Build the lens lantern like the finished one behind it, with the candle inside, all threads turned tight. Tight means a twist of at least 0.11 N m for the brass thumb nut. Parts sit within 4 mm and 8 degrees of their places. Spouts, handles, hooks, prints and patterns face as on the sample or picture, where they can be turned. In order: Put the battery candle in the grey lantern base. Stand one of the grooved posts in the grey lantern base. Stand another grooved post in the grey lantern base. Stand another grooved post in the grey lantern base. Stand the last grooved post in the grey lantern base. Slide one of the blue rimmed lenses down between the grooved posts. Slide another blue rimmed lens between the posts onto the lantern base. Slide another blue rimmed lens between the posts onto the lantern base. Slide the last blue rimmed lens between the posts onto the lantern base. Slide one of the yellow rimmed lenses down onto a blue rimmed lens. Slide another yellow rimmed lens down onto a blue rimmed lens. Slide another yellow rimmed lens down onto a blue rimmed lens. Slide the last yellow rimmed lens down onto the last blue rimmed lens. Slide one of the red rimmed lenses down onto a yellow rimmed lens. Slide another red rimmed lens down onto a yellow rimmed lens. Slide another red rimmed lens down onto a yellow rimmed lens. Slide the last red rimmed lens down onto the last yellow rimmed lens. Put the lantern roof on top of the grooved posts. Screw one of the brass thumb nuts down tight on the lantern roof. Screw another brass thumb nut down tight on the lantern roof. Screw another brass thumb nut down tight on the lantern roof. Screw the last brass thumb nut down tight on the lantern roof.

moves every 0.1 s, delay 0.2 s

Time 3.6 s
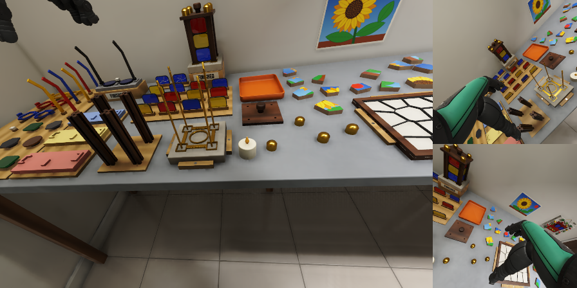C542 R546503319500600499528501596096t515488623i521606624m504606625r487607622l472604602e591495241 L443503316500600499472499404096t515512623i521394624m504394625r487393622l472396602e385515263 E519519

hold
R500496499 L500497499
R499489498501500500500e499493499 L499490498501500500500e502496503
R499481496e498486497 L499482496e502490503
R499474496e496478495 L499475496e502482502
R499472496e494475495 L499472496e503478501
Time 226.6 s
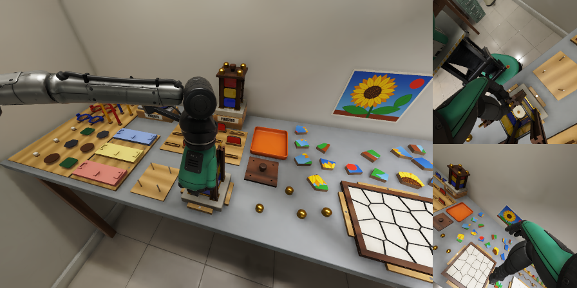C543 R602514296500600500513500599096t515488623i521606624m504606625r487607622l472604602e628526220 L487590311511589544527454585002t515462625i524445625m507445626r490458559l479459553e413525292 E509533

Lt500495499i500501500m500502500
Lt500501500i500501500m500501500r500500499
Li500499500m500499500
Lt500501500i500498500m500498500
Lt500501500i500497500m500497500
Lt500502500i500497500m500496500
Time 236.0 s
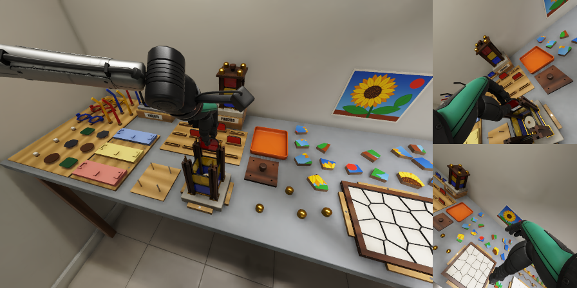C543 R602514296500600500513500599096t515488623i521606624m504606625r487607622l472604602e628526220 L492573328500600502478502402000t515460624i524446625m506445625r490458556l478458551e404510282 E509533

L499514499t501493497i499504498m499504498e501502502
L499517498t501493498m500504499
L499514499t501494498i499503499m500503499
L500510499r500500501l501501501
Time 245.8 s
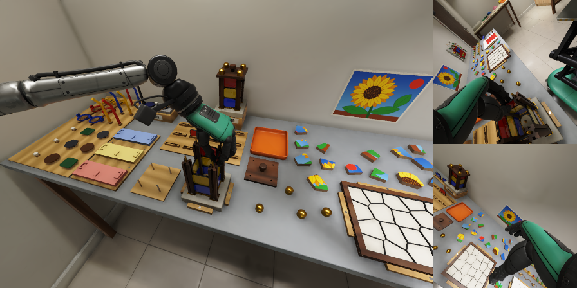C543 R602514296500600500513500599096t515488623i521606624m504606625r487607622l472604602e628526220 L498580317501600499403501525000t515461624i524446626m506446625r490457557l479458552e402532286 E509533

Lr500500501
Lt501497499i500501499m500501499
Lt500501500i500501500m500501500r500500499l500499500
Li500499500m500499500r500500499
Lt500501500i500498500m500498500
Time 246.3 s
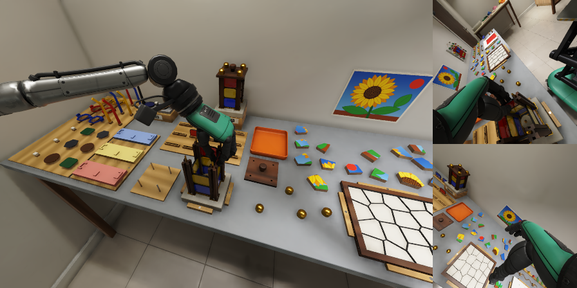C543 R602514296500600500513500599096t515488623i521606624m504606625r487607622l472604602e628526220 L498580317501600499403501525002t515462625i524446626m506445625r490458558l478459553e402532286 E509533

Lt500502500i500497500m500497500
Lt500503500i500497500m500497500
Lt500508500i500491500m500492500r500501502l501501502
L500499500t501510500i500489500m500490500r500502503l501502503
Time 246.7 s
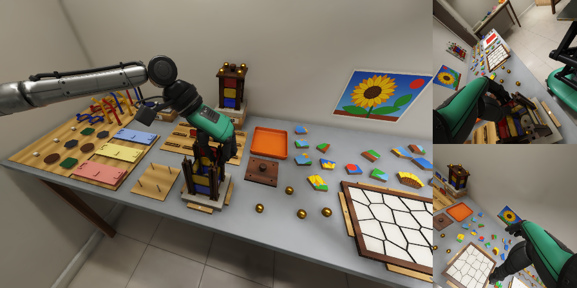C543 R602514296500600500513500599096t515488623i521606624m504606625r487607622l472604602e628526220 L498580317501600499403501525007t514464625i524443626m506442625r490458558l478458553e402532286 E509533

Lr500503504l500500503
Lr500502503l500501504
Lr500500502l501501504
Lr500500502
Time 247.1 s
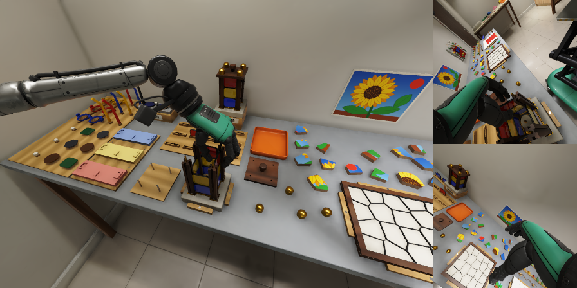C543 R602514296500600500513500599096t515488623i521606624m504606625r487607622l472604602e628526220 L498580317501600499403501525026t515474625i524432626m506433625r490461562l478460556e402532286 E509533

Lr500500502
Lr500500502
L500494500
L500482500r500499501
L500470500r500499501
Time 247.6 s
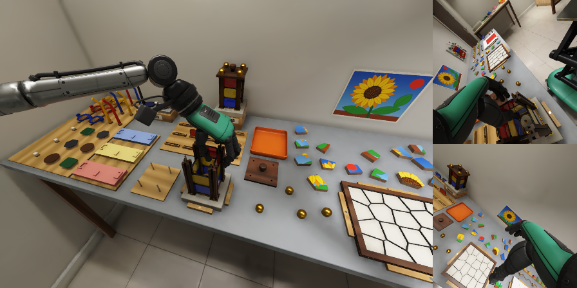C543 R602514296500600500513500599096t515488623i521606624m504606625r487607622l472604602e628526220 L498578317501600499403501525027t515474625i524432626m506433625r490461565l479461559e402532286 E509533

L500463500
L500469506500496500500
L501483516500489500500
L500501530500480501500e503494501
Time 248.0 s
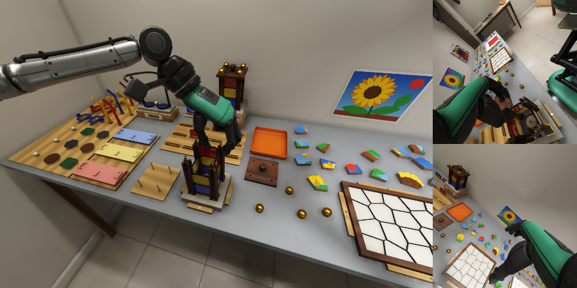C543 R602514296500600500513500599096t515488623i521606624m504606625r487607622l472604602e628526220 L498567318501600499403501523027t515474625i524432626m506433625r490460566l479461559e403528286 E509533

L499516544500472500500e502497501
L496524554500466500500e503499502
L492529557500463500500e504501503
L487528558501462500500e506500504
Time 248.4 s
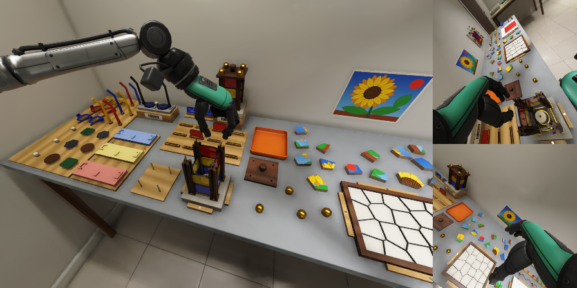C543 R602514296500600500513500599096t515488623i521606624m504606625r487607622l472604602e628526220 L497572337500600498402500481027t515474625i524432626m506432625r490460566l479461559e404527287 E509533

L483529556501461500500e506501504
L479529555501461500500e508500505
L475531553501461500500e510500506
L471530551501460500500e512500507
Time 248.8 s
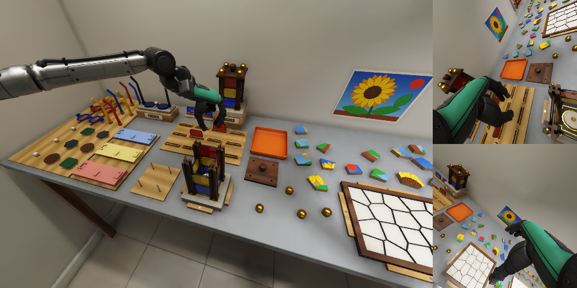C543 R602514296500600500513500599096t515488623i521606624m504606625r487607622l472604602e628526220 L491582357501600498421499438027t515474625i524432626m506432625r490460566l479461559e407527289 E509533

L468530547501460500500e514502508
L471529537501466501500e514505508
L479526524501477501500e511506506
L488520512501487501500
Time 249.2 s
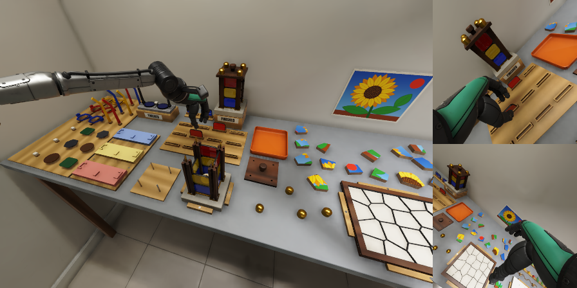C543 R602514296500600500513500599096t515488623i521606624m504606625r487607622l472604602e628526220 L478596376501600499467499406027t515474625i524432626m506432625r490460566l479461559e412528292 E509533

L495510505
L499503501
hold
hold
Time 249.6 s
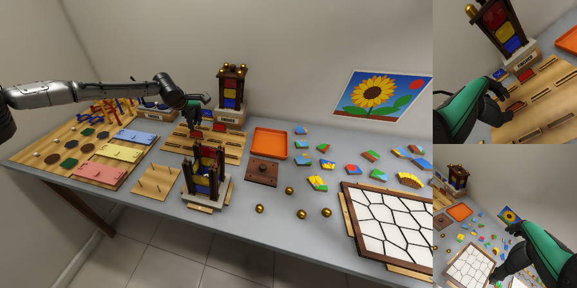C543 R602514296500600500513500599096t515488623i521606624m504606625r487607622l472604602e628526220 L476600379500600499475500403027t515474625i524432626m506432625r490460566l479461559e414530293 E509533

hold
L501507500t500494500i500506500m500505500
L501513500500499499500
L501517499t500495500i500506500m500505500
L500514499t500495500i500506500m500505500
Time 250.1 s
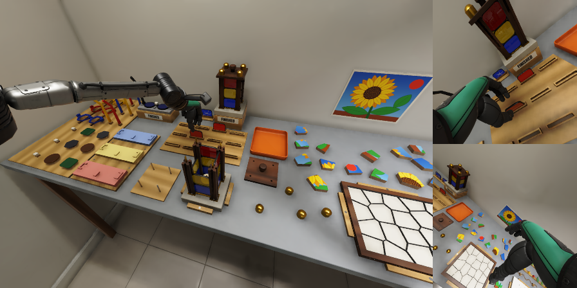C543 R602514296500600500513500599096t515488623i521606624m504606625r487607622l472604602e628526220 L476602379500600499474500403022t515471625i524435626m506435625r490460566l479461559e415531294 E509533

L500509499t500495500i500506500m500505500
Lt500495500i500506500m500505500
L500500500t500495500i500506500m500505500
Lt500495500i500506500m500505500
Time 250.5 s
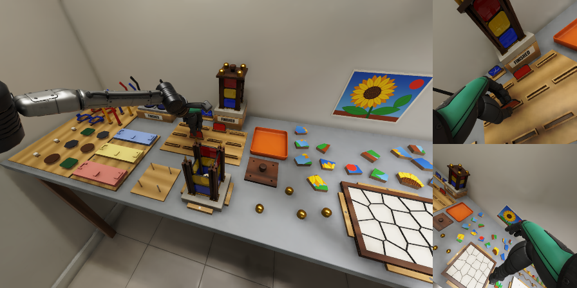C543 R602514296500600500513500599096t515488623i521606624m504606625r487607622l472604602e628526220 L476606378501600500475500403007t515464625i524443626m506442625r490460566l479461559e415533294 E509533

Lt499495500m500505500
L500498500t500497499i499503499m500501500
L500489500t501492497i498505498m500502498r500500499l500500499
L500477500t501488495i498506497m499504497r500500497l500500497
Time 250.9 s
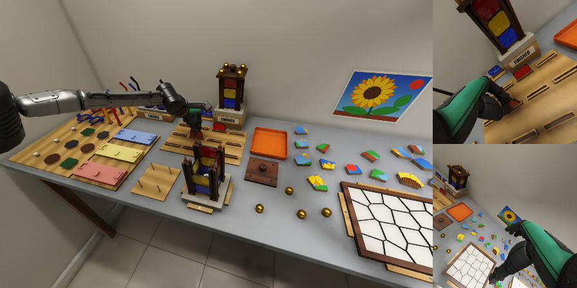C543 R602514296500600500513500599096t515488623i521606624m504606625r487607622l472604602e628526220 L476606379501600500475500403001t515463625i525447627m507446626r490460566l479461559e415533294 E509533

L500460500t501487495i498507497e495483496
L501449498500502500500t501488496r500500497l501500497e495478495
L506445491500511500500r500500497l501499498e491479492
L511449481500522500500t502489496l501499498
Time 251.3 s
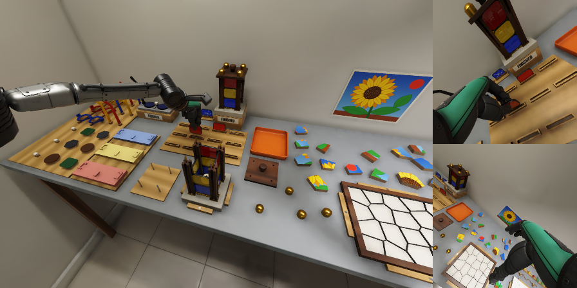C543 R602514296500600500513500599096t515488623i521606624m504606625r487607622l472604602e628526220 L476592378501600500475500403000t515461624i524447626m506446625r490460563l479461556e413527292 E509533

L516457467500533501500r500500497l500500498
L518465456500541501500
L517471448500545500500r500499497l500500498
L513475444499546500500
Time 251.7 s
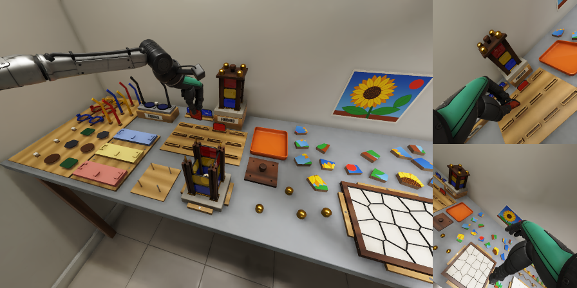C543 R602514296500600500513500599096t515488623i521606624m504606625r487607622l472604602e628526220 L481576369500600500444500417000t515461624i523447626m506446625r490460560l479460554e407523288 E509533

L507477442499545500500e485503490
L502477441499544500500r499499499l500499499
L497478441499542500500
L493482443498540500500
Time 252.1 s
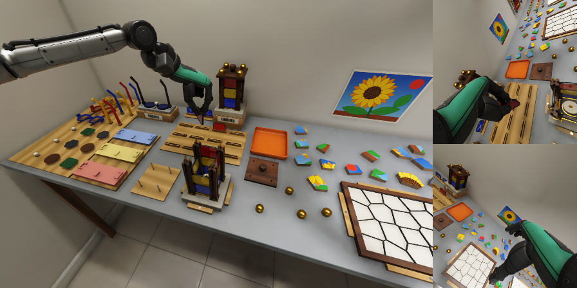C543 R602514296500600500513500599096t515488623i521606624m504606625r487607622l472604602e628526220 L486565346500600500406500466000t515461624i523447626m506446625r490459557l479460552e400525284 E509533

L490492451498534500500r500499499l500499499e492504494
L490505462498527500500e492505494
L494516478499516500500e494507496
L497522491e497509499
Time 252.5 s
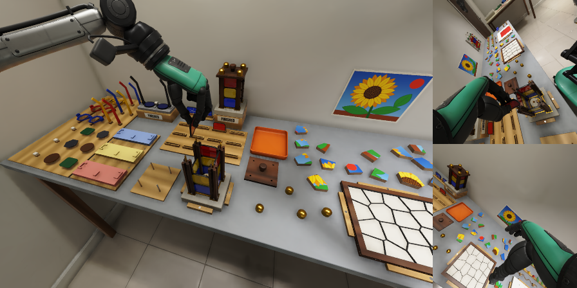C543 R602514296500600500513500599096t515488623i521606624m504606625r487607622l472604602e628526220 L483560323500600500402500521000t515461624i523447626m506446625r490458556l478458551e396526280 E509533

L499516499e499506500
L499507500499500501500e500501500
L500500500
hold
